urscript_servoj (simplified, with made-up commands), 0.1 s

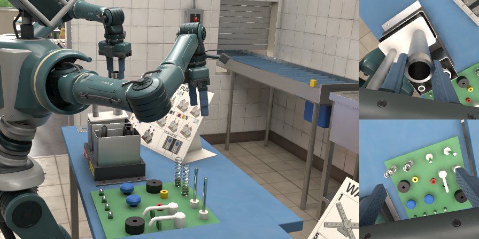R joints 104 85 -77 115 -84 109 -123, 361 -415 316, 14 -6 -99, -44 -90 -1, 101. L joints 126 20 -97 108 -62 89 -70, 359 32 334, 9 6 -99, 43 -90 -1, 35. Torso joints 425. Base. Camera -458 -1290 623, 62 73 -28, 77 -64 4
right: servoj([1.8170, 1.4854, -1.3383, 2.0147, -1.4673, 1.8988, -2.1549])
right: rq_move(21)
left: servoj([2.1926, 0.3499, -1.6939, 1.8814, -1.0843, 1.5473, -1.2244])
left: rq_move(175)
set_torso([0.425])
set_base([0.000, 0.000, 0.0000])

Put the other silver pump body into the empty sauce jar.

right: servoj([1.8169, 1.4863, -1.3383, 2.0151, -1.4671, 1.8984, -2.1553])
left: servoj([2.2022, 0.3293, -1.7032, 1.8775, -1.1035, 1.5571, -1.2145])
left: rq_move(198)
